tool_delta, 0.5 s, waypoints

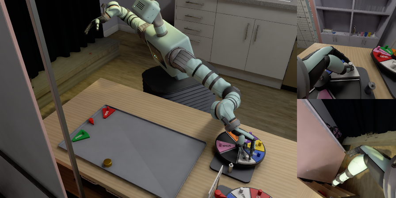R -368 670 1642, -27 42 -87, -84 34 42, 81, tips 13 -10 103, 18 89 104, 3 90 105. L 363 817 730, -9 66 -75, -99 -1 12, 1, tips 16 -29 105, 16 -48 106, 5 -38 52. Base. Camera 881, -1 59 81, 100 2 0

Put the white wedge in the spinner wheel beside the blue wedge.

R500500500 L495500504499487498499t502486495i500514494m500500500 B500500500
